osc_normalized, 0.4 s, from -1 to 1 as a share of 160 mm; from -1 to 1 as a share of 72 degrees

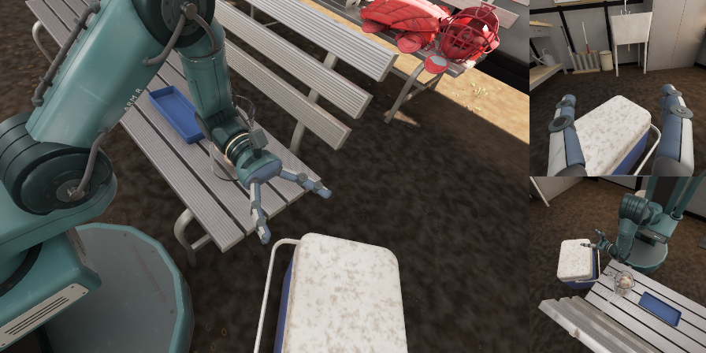R 438 -216 612, -5 -100 -7, -100 5 -4, 106, tips 0 -63 122, 10 62 123, -10 62 123. Camera 247 -320 982, 43 40 -81, 76 -64 8

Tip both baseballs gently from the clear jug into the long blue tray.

[-0.072, 0.372, -0.042, 0.028, -0.017, 0.115, -1.00, 0.000, 0.000, 0.000, 0.000, 0.000, 0.000, 0.000, 0.000, 0.000]
